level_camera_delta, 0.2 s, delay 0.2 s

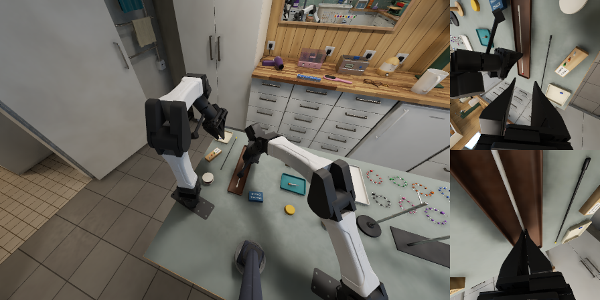R 105 623 461, -12 87 47, -90 -30 32, 3. L -24 466 482, 57 82 -6, -70 52 49, 35. Camera 643, 0 75 66, 100 0 0

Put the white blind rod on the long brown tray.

R499502502501500500497 L500500500
